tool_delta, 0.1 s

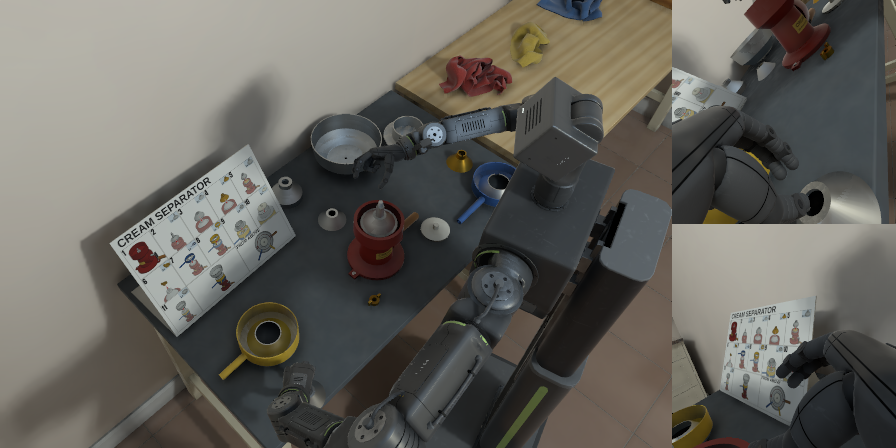R 83 1120 986, -43 45 -78, -90 -24 35, 55, tips 13 5 104, 20 73 105, 5 73 105, -9 34 56, -18 33 50. L -66 1280 510, 2 98 21, -11 21 -97, 20, tips 13 -23 104, 20 -56 105, 5 -55 105, -8 -33 55, -18 -33 50. Base. Camera 2117, 0 80 60, 100 0 0

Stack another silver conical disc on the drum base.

R500500500500500500501t500500500i500501500m500500500r500500499l500500500 L501499508500502510501t500500500m500500500r500500500l500500500 B500500500
